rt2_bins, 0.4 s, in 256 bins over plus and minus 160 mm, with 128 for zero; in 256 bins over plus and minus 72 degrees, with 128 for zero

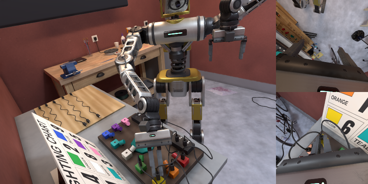R 721 -42 69, 69 17 -70, 25 -97 0, 11. L 261 219 261, 0 0 -100, 0 100 0, 110. Base. Camera 1038 44 524, -84 -27 -47, -23 96 -15

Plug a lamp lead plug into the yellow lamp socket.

0 129 128 123 128 128 128 255 128 128 128 128 128 128 0 128 128 128
